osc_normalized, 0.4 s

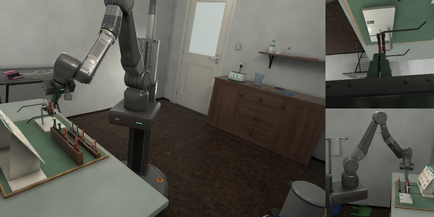R 423 -268 983, -35 -52 -78, 83 -55 0, 3. Camera 1190 300 1311, -93 -11 -35, -16 98 12

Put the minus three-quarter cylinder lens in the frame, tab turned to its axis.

[0.000, -0.001, -0.149, 0.000, 0.000, 0.000, 1.00]
